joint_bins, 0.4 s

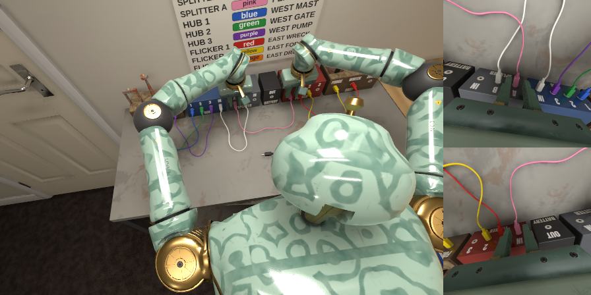R joints 129 27 -107 82 -108 94 -156, 656 -156 72, 17 -1 -99, 0 100 -1, 24. L joints 128 13 -107 74 -106 94 -150, 656 63 72, 18 0 -98, 0 100 1, 24. Torso joints 135. Base. Camera 96 128 692, 51 2 -86, -13 -99 -9

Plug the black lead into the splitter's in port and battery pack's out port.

141 136 130 148 130 137 135 56 140 136 131 150 130 135 138 56 128 128 128 128
